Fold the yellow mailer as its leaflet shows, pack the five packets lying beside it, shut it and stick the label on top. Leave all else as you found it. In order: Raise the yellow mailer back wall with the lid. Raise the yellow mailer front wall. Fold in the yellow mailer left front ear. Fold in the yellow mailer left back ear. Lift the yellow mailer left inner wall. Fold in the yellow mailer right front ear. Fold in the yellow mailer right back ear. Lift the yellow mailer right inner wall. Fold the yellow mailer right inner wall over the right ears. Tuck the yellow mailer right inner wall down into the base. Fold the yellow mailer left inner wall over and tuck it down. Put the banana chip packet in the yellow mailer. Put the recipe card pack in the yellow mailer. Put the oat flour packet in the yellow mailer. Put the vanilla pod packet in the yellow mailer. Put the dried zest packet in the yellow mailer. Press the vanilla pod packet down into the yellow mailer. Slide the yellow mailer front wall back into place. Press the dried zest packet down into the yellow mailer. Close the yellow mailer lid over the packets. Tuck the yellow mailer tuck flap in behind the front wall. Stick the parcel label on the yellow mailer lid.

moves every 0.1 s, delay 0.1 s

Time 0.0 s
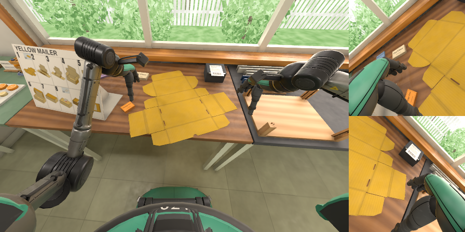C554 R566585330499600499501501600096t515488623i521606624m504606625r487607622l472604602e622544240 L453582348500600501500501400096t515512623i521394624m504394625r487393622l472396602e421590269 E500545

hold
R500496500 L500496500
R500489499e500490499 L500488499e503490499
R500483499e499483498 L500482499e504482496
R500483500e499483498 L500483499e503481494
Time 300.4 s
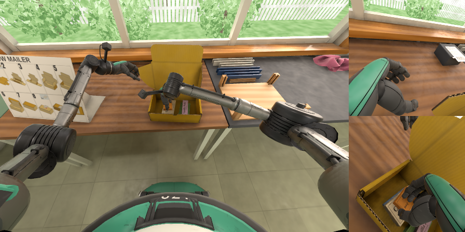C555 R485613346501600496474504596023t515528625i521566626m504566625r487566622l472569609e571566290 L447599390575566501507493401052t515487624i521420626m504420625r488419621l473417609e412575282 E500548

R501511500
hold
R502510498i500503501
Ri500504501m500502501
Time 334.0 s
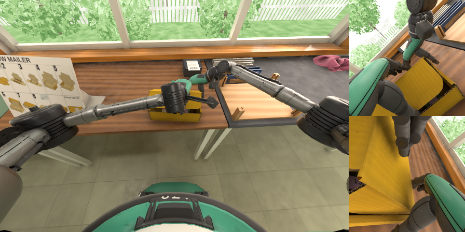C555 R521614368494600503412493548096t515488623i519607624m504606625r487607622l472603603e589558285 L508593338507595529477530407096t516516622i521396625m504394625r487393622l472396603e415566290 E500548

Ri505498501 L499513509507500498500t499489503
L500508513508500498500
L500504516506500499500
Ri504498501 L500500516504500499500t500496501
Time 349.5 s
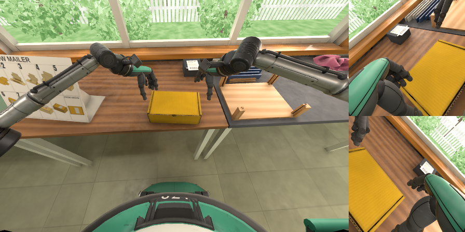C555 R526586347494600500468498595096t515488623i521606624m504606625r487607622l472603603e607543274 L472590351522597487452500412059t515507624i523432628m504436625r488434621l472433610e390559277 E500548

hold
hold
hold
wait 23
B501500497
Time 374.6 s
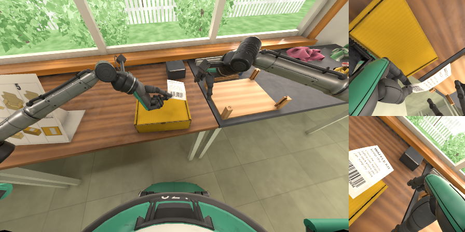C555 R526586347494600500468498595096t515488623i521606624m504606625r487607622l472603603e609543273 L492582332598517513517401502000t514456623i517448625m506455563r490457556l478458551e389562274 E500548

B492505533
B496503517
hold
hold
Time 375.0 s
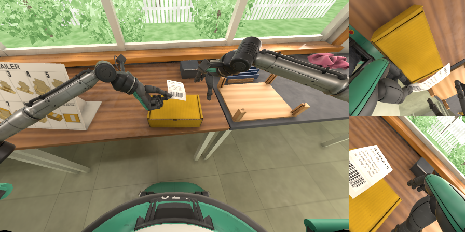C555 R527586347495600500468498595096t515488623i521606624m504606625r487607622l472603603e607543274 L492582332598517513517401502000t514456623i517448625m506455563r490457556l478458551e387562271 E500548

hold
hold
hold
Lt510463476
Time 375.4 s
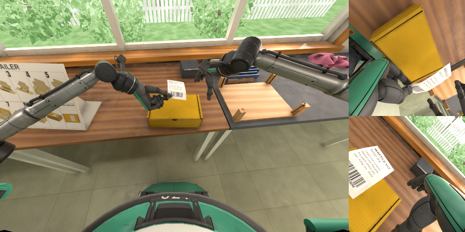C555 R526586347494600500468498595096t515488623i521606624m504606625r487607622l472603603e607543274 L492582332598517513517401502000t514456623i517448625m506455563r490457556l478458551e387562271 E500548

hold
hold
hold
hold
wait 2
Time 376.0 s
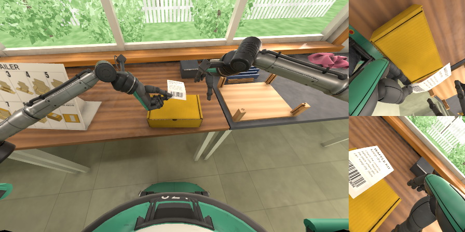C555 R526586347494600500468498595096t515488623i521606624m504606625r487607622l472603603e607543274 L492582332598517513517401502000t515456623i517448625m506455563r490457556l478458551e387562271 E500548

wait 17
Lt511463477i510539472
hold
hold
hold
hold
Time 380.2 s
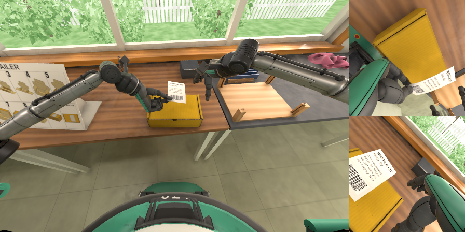C555 R525587346494600500467498594095t515494624i521603625m504604625r487604622l473600605e606544275 L491587332595528513527404503000t515456623i517448625m506455563r490457556l478458551e389562273 E500548

R489507494500498500500t500505500i500495500m500495500r500495500l499495502 L501521499498500512500
R490506494t500505500i500495500m500495500r500495500l499495502 L501518500498500509500
R490506494500498500500t500506500i500495500m500495500r500495500l499494501 L501515499499500507500
R491506494t500506500i500495500m500495500r500495500l500496500 L500513499499500507500
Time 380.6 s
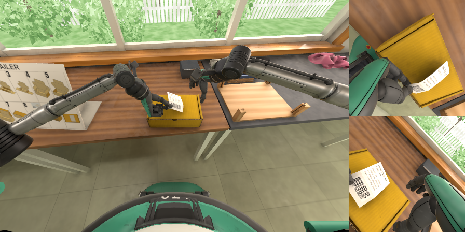C555 R520590344495600500465498594080t515501624i521596625m504597625r487598622l473590609e605546276 L491598331589544512544410506000t515456623i517448625m506455563r490457556l478458551e393563277 E500548

R494504497t500505500i500495500m500495500r500495500l500498500 L500508500
Rt500505500i500495500m500495500r500495500l499502499
Rt500505500i500495500m500495500r500495500l499503498
Rt500504500i500495500m500495500r500495500l499504498
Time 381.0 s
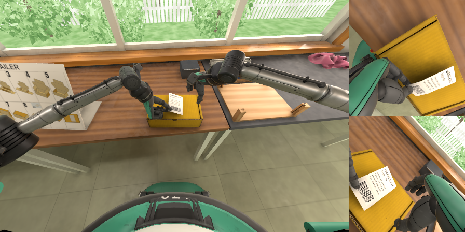C555 R518592342494600500464498593068t515508624i521589625m504591625r487592622l474582611e604547277 L491602331586550511550413507000t515456623i517448625m506455563r490457556l478458551e395564279 E500548

Rt500504500i500495500m500495500r500495500l499508498
Rt500504500i500495500m500495500r500495500
Rt500504500i501495500m500495500r500495500
Rt500504500i501495500m500495500r500495500
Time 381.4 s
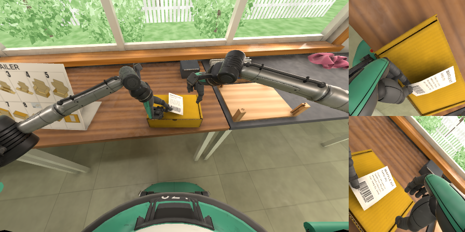C555 R518592342494600500464498593056t515513624i520583625m504585625r487585622l473588610e604547277 L491602331586550511549413507000t515456623i517448625m506455563r490457556l478458551e395564279 E500548

Rt500504500i500495500m500495500r500495500
Ri500495500m500495500r500495500
Rt500503500i500495500m500495500r500495500
Rt500503500i500495500m500495500r500495500
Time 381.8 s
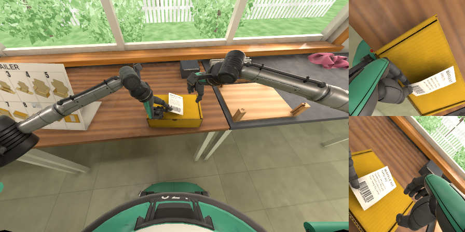C555 R518592342494600500464498593046t515517624i521577625m504579625r487579622l473590609e604547277 L491601331586550511549413507000t515456623i517448625m506455563r490457556l478458551e395564279 E500548

Rt500503500i500495500m500495500r500495500
Rt500503500i500495500m500495500r500495500
Rt500503500i500495500m500495500r500495500
Rt500503500i500495500m500495500r500495500
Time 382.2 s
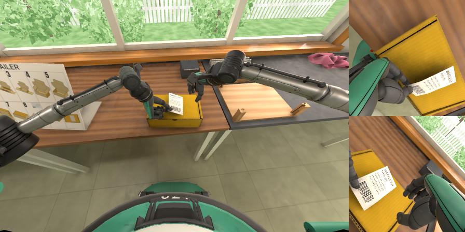C555 R518592342494600500464498593036t515520624i521571625m504573625r487573622l473590609e604547277 L491601331586550511549413507000t515456623i517448625m506455563r490457556l478458551e395564279 E500548

Rt500503500i500495500m500495500r500495500
Rt500504500i500495500m500495500r500495500
Rt500504500i500495500m500495500r500495500
Rt500504500i500495500m500495500r500495500
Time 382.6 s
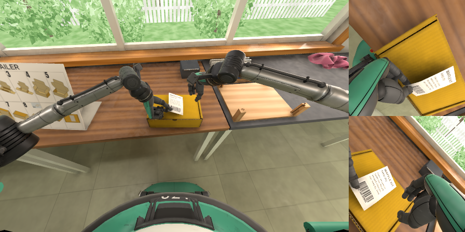C555 R518592342494600500464498593026t515524624i521564625m504566625r487567622l472590609e604547277 L491601331586550511549413507000t515456623i517448625m506455563r490457556l478458551e395564279 E500548

Rt500504500i500495500m500495500r500495500
Rt500504500i500495500m500495500r500495500
R494501500t500504500i500495500m500495500r500495500 Lt507478490i505524488
R481503500t500504500i500495500m499495500r500495500 Lt501498499i501502499
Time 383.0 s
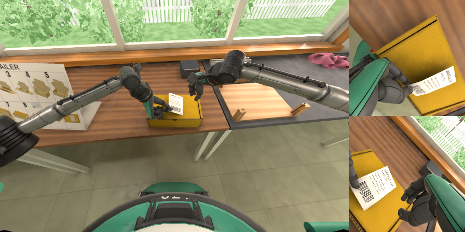C555 R518592342494600500464498593015t515529624i521558626m505560625r488561622l472590609e604547277 L491601331586550511549413507000t515456623i517448625m506455563r490457556l478458551e395564279 E500548

R470505500t500504500i500494500m499495500r500495500 Lt500501500i500499500
R466505500t500504500i500495500m500495500r500495500 Lt500501500i500498500
R471507500t500504500m500495500r500495500e479504516 Lt500502500i499498500
R479512500t500504500 Lt500502500i499498500
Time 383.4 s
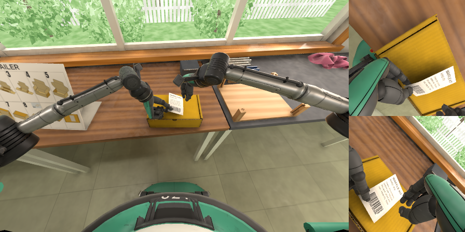C555 R507594342495600499464499593004t515534624i521552626m504554625r488555622l472590609e596550283 L491602331586550511549413507000t515459624i517446625m506455563r490457556l478458551e395564279 E500548

R487516500t500504500 Lt501509500i499491500m500500502r500501502l500501501
R493517499t500504500 Lt500510501i498488500m500501507r500502506l500501503
R497515499t500504500 L500499500t500509501i498487500m500500505r500502504l500501503
R499514500t500505500 Li499491500m500503505r500503504l501502506
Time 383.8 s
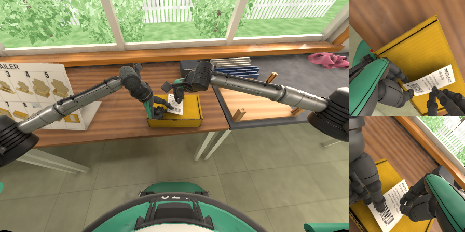C555 R500600343495600500464498593000t515538625i521551626m504551625r488551622l472590609e591552286 L491601331586550511549413507004t515466624i516439625m506456565r490458558l478459552e395564279 E500548

R500513500t500504499i500497499m500499500 Lt500503500m500502504r500502504l501501503
R500512500t501515494i499491496m501496498 Lm500501504l500500503
R500510499t503525488i498485493m501493496l500499500 Lm500500502l500500502
Rt506538477i497478488m501490494l500498501 Li500502500m500499502r500500502
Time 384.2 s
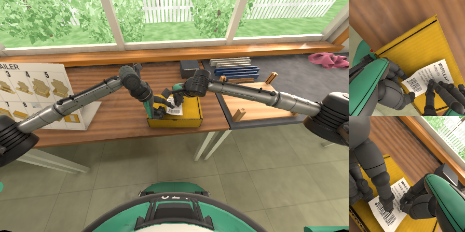C555 R500606343494600500464498593000t515541624i521550626m504549625r488551622l472590609e590555286 L491601331586550511549413507012t515471624i515430625m506458572r490461563l478461557e395564279 E500548

Rt507539474i498476487m501489494 Li500503500
R502507500499500499500t508538475l501497501 Li500504500r500499501l501500501
Rm502490494l501499500 L500499500i499504500m500499501r500499501
Rt508534478 Li499504500
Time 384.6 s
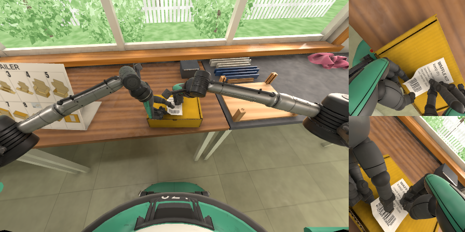C555 R500606343494600501464497593000t513548621i521550625m502548624r488551622l472588610e590555286 L491601331586550511549413506012t515471624i515431625m507457573r490461565l478461559e395564279 E500548

Rt508533478 Li500504500
Rm503491495l500499500 L499500499
L497499497i500503499
L496499496
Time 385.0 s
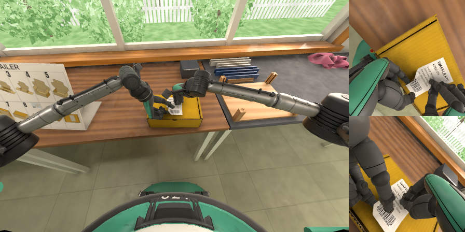C555 R500606343494600501464497593000t513549621i522549625m502548624r488551622l472587610e590555286 L491601331586550511549413507011t515471624i515434626m507457574r490460566l479461559e395564279 E500548

Rl500499500 L495499495
L495499495
Ri497479488 L495499495
Rl500499500 L495499495
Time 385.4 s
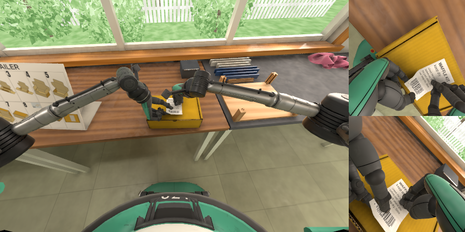C555 R499606343494600500463497593000t513549621i522548624m502547624r488551622l472585610e590555286 L490601330586550511549413506011t515471624i515434625m507456574r490460566l479461559e393563277 E500548

L494499495
L494499494i500503499
L494499494
Rl500499500 L493499495
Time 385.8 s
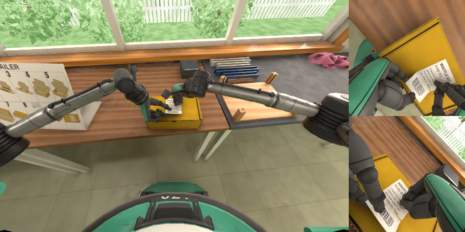C555 R499606343494600500463498593000t513549621i521547624m502547623r488551622l472584610e590555286 L488601328586550511549413506011t515471624i515435625m507456574r490460566l479461559e391563276 E500548

L493499495
L494499496
hold
Li500499500
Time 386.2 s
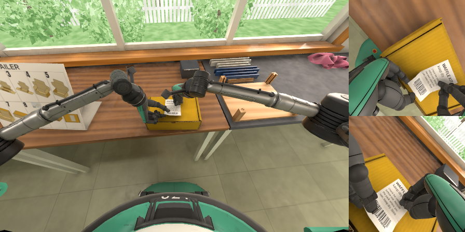C555 R499606343494600500463498593000t513549621i521547624m502547623r488551622l472583610e590555286 L486601326586550511549413506010t515471624i515437625m507456574r490460566l479461559e389562274 E500548

Li500499501
hold
hold
hold
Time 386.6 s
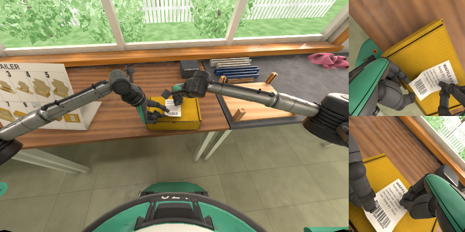C555 R499606343494600500463498593000t513549621i521547624m502547623r488551622l472583610e590555286 L486601326586550511549413506010t515471624i515436625m507456574r490460566l479461559e389562274 E500548

L500501502
hold
hold
L500500501
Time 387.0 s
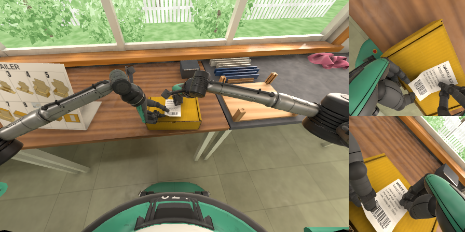C555 R499606343494600500463498593000t513549621i521547624m502547623r488551622l472583610e590555286 L486601326586550511549413506010t515471624i515436626m507456574r490460566l479461559e389562274 E500548

hold
hold
L498500500
L495500500
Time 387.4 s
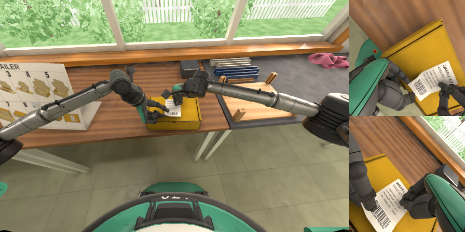C555 R499606343494600500463498593000t513549621i521547624m502547623r488551622l472583610e590555286 L486601326586550511549413506010t515471624i515436626m507456574r490460566l479461559e389562274 E500548

L493500500
L493500500
L494500499
L494500499
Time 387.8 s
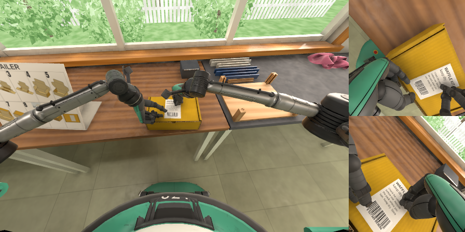C555 R499606343494600500463498593000t513549621i521547624m502547623r488551622l472583610e590555286 L483601326586550511550413506010t515471624i515436626m507456574r490460566l479461559e388561272 E500548

L496500500
hold
L500500501
hold
Rt508531479i497480489 L499500501
R501506499499502499500t505517491i499494497m502503500r499511503l500504499 L491498499
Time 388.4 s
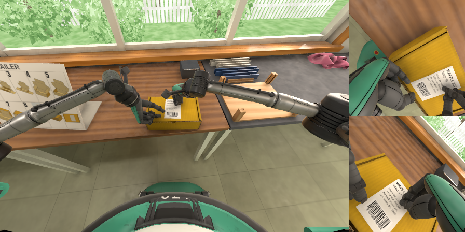C555 R499606343494600500463498593000t513549621i521547624m502547623r488551622l472583610e590555286 L481601325586550511550413506010t515471624i515436626m507456574r490460566l479461559e386561271 E500548

R499506498499504500500t502478506i500525505m501528505r498532504l500509498 L481496497
R497505498500504500500t500449505i501545504m501551503r499544501l500517494 L475495496
R495506497500504500500t500446504i500551501m499545502r499539499l499514495 L474495496e483484483
R495508498499505499500t501460498i500544496m501535499r501522497l500509496 L475494497
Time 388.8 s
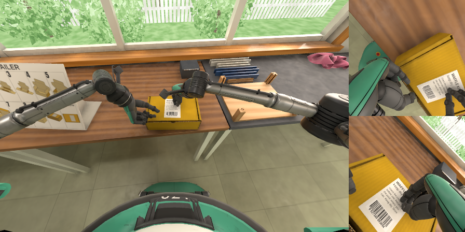C555 R499605342494600501467497594019t514531626i521563628m503568627r486578626l472593607e589556287 L474599324586550511550413506010t515471624i515436626m507456574r490460566l479461559e381558267 E500548

R496507498498505499500t502479496i498529492m502527497r501512497 L475493499
R497506498498505500500i499508498m503526496r501506498 L475492500
R497505497498504500500t501497499i500497501m502521496 L476490501
R496503497498504500500t500501500 L476490500
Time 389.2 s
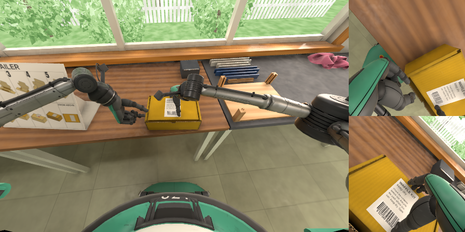C555 R497606341494600502474497597096t515490624i521610623m504606624r487603622l472602603e587557287 L463596323586550511550413506010t515471624i515436626m507456574r490460566l479461559e375551259 E500548

R496501497499504500500i500496502m500502500 L476490500
R495501497500505500500t501503501i500496501m499490503 L476491500
R495501496500505500500m499487504 L476490500500500499500
R496501497499504500500i500497501m499488503 L476490500
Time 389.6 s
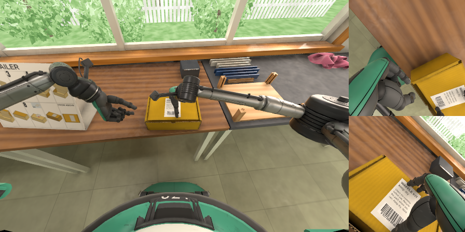C555 R495607340494600501481497598096t514490623i521603625m505614622r487603621l472602603e585558288 L453592323586550511550414506010t515471624i515436626m507456574r490460566l479461559e371545253 E500548

R496502496499504500500t502501501m499490502e494499503 L477491500
R498502495t501500500i501502499m500490501 L485494500
R500502495i501502499m500490502
R501503495
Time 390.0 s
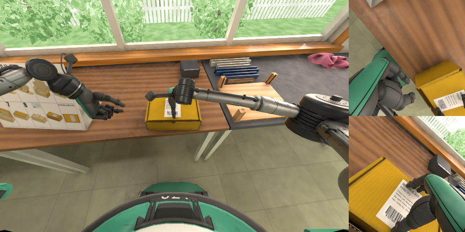C555 R494607339494600502486497599096t516491624i521600626m504606624r487603621l472602603e583558289 L444588323586550511549413506010t515471624i515436626m507456574r490460566l479461559e369541248 E500548

R501503495t499500500i500504499m500493502
R500503496m500492501 L500500500
Rm500492501
Rm500492501
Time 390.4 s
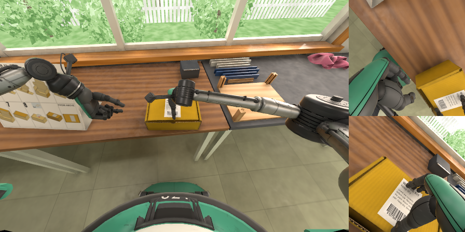C555 R493606338494600503486496599095t515492624i521601626m504604625r487603621l472602603e583559289 L444588323586550511549413506010t515471624i515436626m507456574r490460566l479461559e369541248 E500548

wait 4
L500500499
hold
hold
Rm501493502
